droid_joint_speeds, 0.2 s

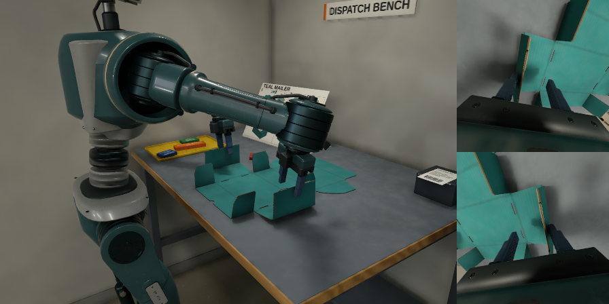R joints 68 52 -88 104 81 -69 51, 434 -198 91, 0 21 -98, 0 -98 -21, 62. L joints 75 51 -97 105 83 -64 55, 429 181 91, 1 -22 -98, 1 -98 22, 57. Torso joints 480. Base. Camera -159 -906 519, 46 83 -33, 87 -49 -3

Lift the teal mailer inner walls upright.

[-0.16, -0.11, 0.04, -0.09, 0.02, 0.25, -0.04, 0.59, -0.18, -0.10, 0.05, -0.10, 0.03, 0.25, -0.05, 0.59, 0.000, 0.000, 0.000, 0.00]
